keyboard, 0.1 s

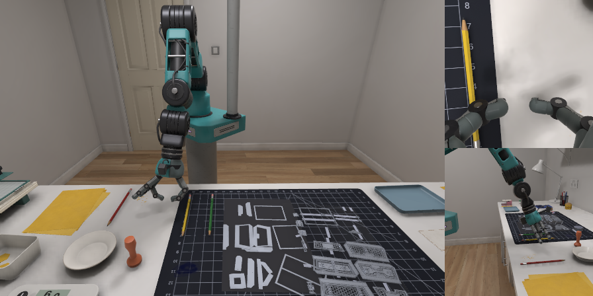R -162 397 516, -12 92 -37, -99 -12 1, 19, tips 0 -18 108, 19 86 109, 0 16 109, -19 83 112. Camera 441, 0 41 91, 100 1 0

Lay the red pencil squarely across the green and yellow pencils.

> a23 r1 w5 x1
